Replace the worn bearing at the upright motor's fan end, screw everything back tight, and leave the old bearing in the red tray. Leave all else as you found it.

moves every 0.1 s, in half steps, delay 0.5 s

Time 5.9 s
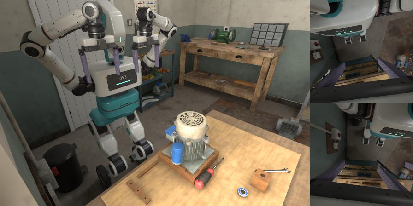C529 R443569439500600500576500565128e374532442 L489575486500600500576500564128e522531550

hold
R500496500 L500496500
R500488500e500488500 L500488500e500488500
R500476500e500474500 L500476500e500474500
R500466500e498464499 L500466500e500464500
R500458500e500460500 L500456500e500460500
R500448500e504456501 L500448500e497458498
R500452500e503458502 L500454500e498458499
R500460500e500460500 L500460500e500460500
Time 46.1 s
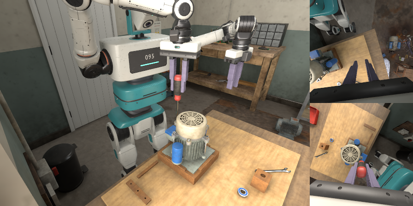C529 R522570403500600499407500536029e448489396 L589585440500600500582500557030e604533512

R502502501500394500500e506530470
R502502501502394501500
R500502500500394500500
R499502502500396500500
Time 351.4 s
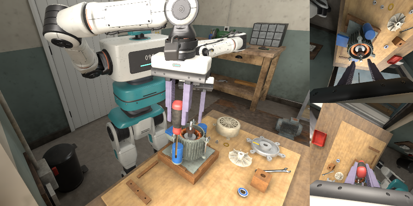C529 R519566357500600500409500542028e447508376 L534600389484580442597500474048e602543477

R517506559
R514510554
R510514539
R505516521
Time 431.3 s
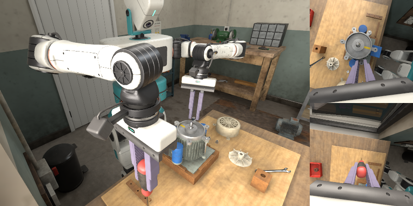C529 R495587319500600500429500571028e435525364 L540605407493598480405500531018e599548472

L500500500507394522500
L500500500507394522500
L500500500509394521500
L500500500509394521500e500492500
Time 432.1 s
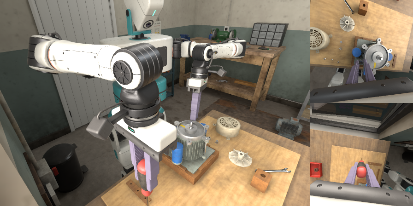C529 R495587319500600500429500570028e435525364 L540605407493598480475479406018e600548472

L500500500508394523500e500494503
L500500500509394521500
L500500500508394520500
L499500502507394522500
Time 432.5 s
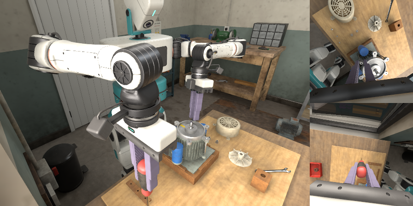C529 R495587319500600500429500570028e435525364 L541605407493598480554487417018e600547472

L499500502507394522500e502496504
L500500500508394523500
L500500500509394521500
L500500500509394521500
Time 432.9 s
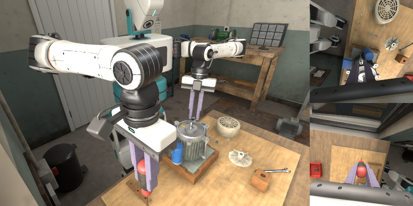C529 R495587319500600500429500571028e435525364 L541605407493598481598503482018e599546472

L500500500507394522500e500494503
L500500500507394522500
L500500500508396520500
L500500500508402520491
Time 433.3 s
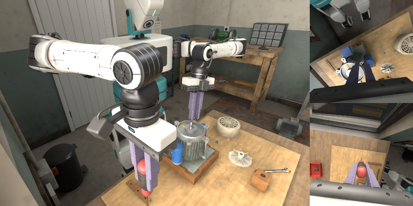C529 R495587319500600500429500571028e435525364 L540605407493598480579518559018e599546472

L500500500504438512500
hold
hold
L500500500500500500500
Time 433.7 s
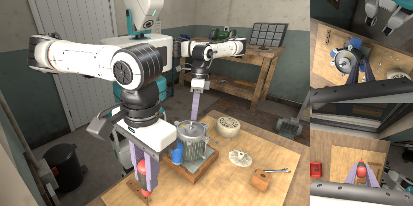C529 R495587319500600500429500570028e435525364 L541605407493598480508520598018e599545472

L500500500500500500497
L500500500500508500500
L500500500497546490500e498494499
L500500500493584483500
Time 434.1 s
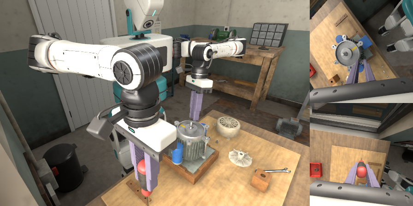C529 R495587319500600500429500570028e435525364 L540606407493598480470517594011e599546472

L500500500492602480500
L500500500492606480500
L500500500491606479500e500498503
L500500500491606479500
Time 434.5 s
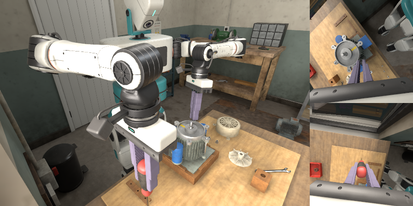C529 R495587319500600500429500571028e435525364 L540606407492598481477517596010e599545472

L500500500492606477500
L500500500492606477500
L500500500492606480500
L500500500492606480500e498498499
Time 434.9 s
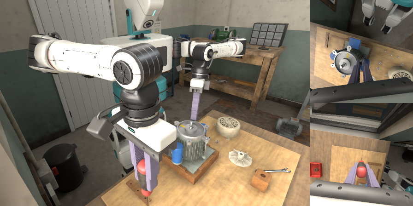C529 R495587319500600500429500571028e435525364 L540605407492598481553520583010e600546472

L500500500493606478500
L500500500492606477500
L500500500491606479500
L500500500492606480500e498498499
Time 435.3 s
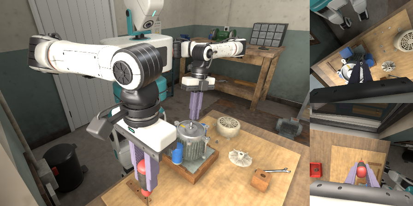C529 R495587319500600500429500571028e435525364 L540605407493598480598510516010e600547472

L500500500493606478500
L501500498492606477500
L501500498491606479500
L501500498491606479500e502498504
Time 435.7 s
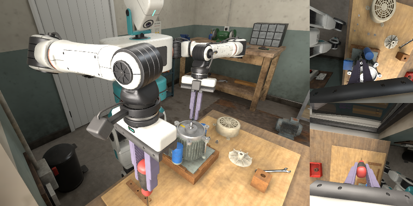C529 R495587319500600500429500571028e435525364 L540605407493598480579494440010e600547472

L501500498491606479500
L501500498491604479500
L501500498491604479500
L501500498491606479500e498496499
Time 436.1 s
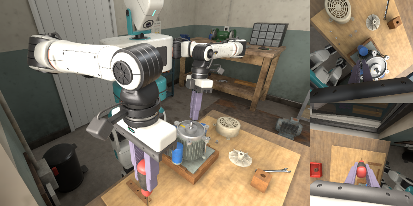C529 R495587319500600500429500571028e435525364 L540605407493598481509482402010e599547472

L501500498491606479500
L501500498491606479500
L501500498491606479500
L501502498492598480500
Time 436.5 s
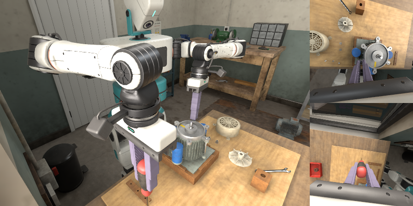C529 R495587319500600500429500571028e435525364 L540605407493598481433481428010e599548472

L501502498496560488500
L501502498498522496500
hold
hold
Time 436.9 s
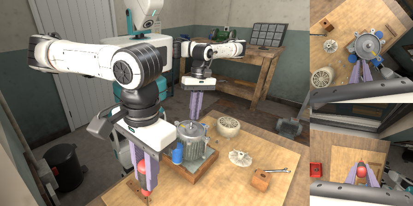C529 R495587319500600500429500570028e435525364 L540605407493598480400493501010e600548472

L501500498500498500509
hold
hold
hold
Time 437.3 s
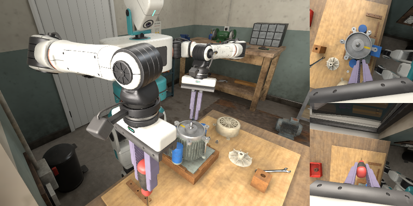C529 R495587319500600500429500571028e435525364 L540605407492598480408500538009e600549472

hold
hold
L499502502502492501500
L499502502504454508500e500492500
L500500500506414516500
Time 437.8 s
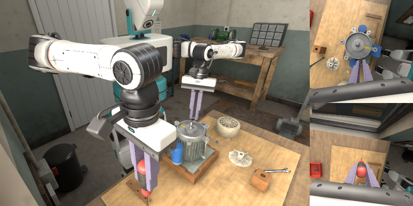C529 R495587319500600500429500571028e435525364 L541605407492598480407500538018e600549472

L500498500508398520500
L500500500507396522500
L500500500507394522500e500494503
L499500502508394520500
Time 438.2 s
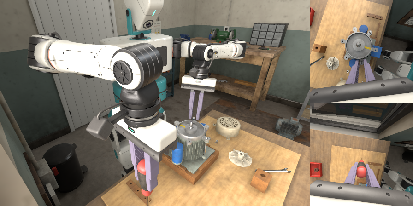C529 R495587319500600500429500571028e435525364 L541606407493598481403498523018e599548472

L500500500508394520500
L498500499507394522500
L500500500508394523500
L500500500508394523500e498496499
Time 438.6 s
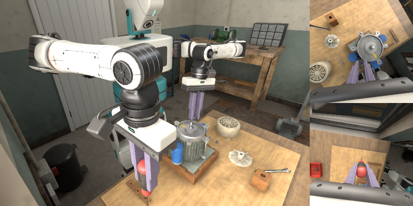C529 R495587319500600500429500571028e435525364 L541605407493598480417483447018e600547472

L500500500508394520500
L500500500508394520500
L500500500507394522500e500496503
L500500500507394522500
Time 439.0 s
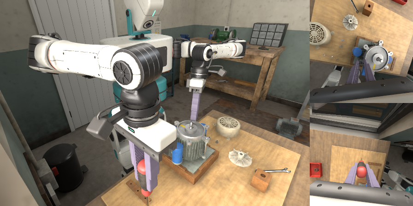C529 R495587319500600500429500571028e435525364 L540605407493598480485479403018e600548472

L500500500509396521500
L500500500509396521500
L500500500507394522500e500492503
L499500502507394522500
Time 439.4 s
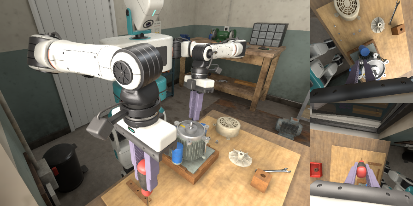C529 R495587319500600500429500571028e435525364 L540606407493598480563489423018e600547472

L499500502508394523500
L500500500508394523500
L500500500508394520500
L500500500508394520500e500494500
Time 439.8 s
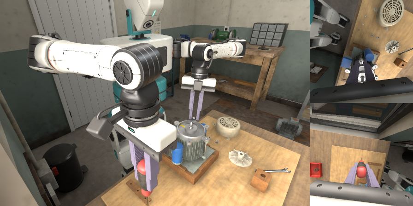C529 R495587319500600500429500571028e435525364 L540605407493598480600505492018e599546472

L500500500507394522500
L500500500508394523500
L500500500508396523500e500494503
L500500500508402520491
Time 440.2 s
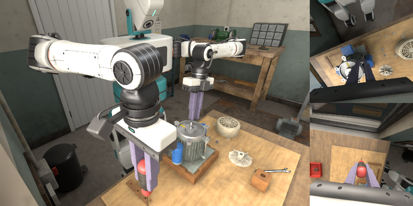C529 R495587319500600500429500570028e435525364 L540605407493598480572519567018e599546472

L500500500505438511500
L500500500
hold
L501498498498508499497
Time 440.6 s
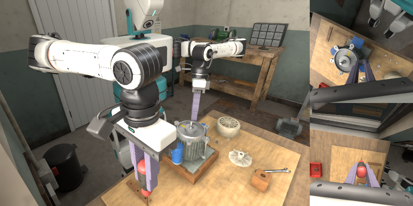C529 R495587319500600500429500571028e435525364 L540606407492598481498519598018e599545472

L501498498496546492500
L501500498493586483500
L501500498491602479500
L501500498491604479500e498500499
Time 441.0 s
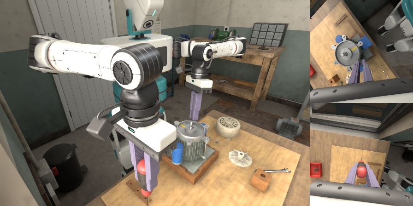C529 R495587319500600500429500571028e435525364 L540606407493598481470516594011e599545472

L501500498491606479500
L501500498491606479500
L501500498492606477500e500496500
L501500498492606477500
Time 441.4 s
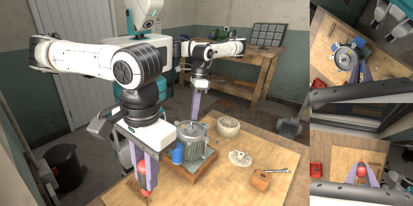C529 R495587319500600500429500571028e435525364 L540606407493598481524520595010e599546472

L501500498492606480500
L501500498492606480500
L500500497491606479500
L500500497491606479500e500498500
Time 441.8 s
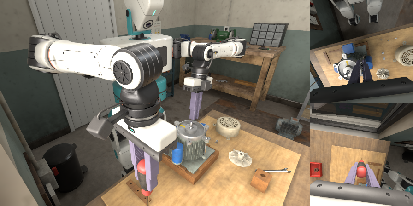C529 R495587319500600500429500570028e435525364 L540605407493598481588515545010e599546472

L500500497491606479500
L498500499492606477500
L500500500492606477500
L500500500491606479500e502498504
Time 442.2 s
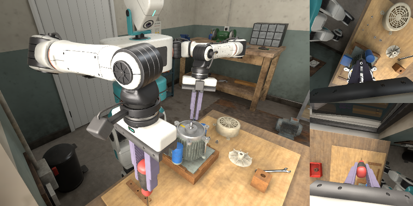C529 R495587319500600500429500570028e435525364 L540605407492598481594501466010e600547472

L500500500491606479500
L498500499491606479500
L500500497492606480500
L498500499492606480500e500498500
